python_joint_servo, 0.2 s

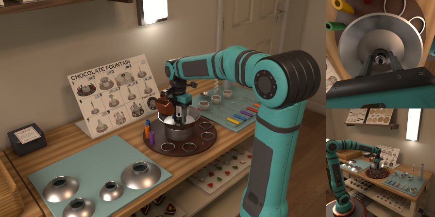R joints 27 -7 117 0 70 -112, 509 -225 87, 0 1 -100, -100 8 0, 44. Camera -136 676 729, 56 -69 -47, -79 -61 -5
arm.servo_j([0.468, -0.129, 2.045, 0.005, 1.226, -1.957])
arm.gripper.move(0.044)

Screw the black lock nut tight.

arm.servo_j([0.469, -0.129, 2.045, 0.006, 1.226, -1.931])
arm.gripper.move(0.034)
